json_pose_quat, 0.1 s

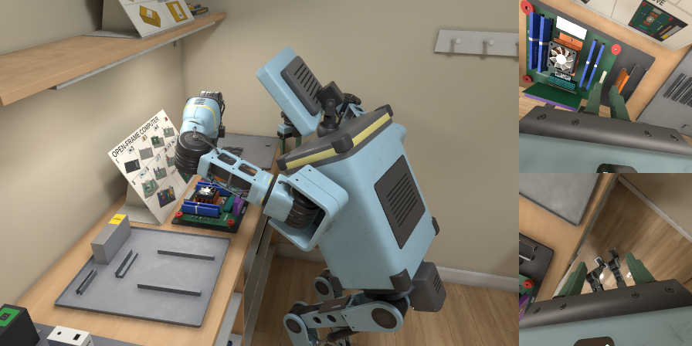R 410 -221 113, 0 0 -100, -33 -94 0, 70. L 552 93 169, 0 0 -100, 57 -82 0, 17. Base. Camera -310 963 786, 52 -70 -50, -80 -60 2
{"right": {"position": [0.410, -0.221, 0.113], "rotation": [0.001, 0.986, -0.169, -0.001], "gripper": 0.070}, "left": {"position": [0.552, 0.093, 0.169], "rotation": [0.000, 0.954, 0.298, -0.001], "gripper": 0.017}, "base": [0.000, 0.000, 0.000]}

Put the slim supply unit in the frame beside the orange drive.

{"left": {"position": [0.554, 0.155, 0.175], "rotation": [0.000, 0.921, 0.389, -0.001], "gripper": 0.057}}
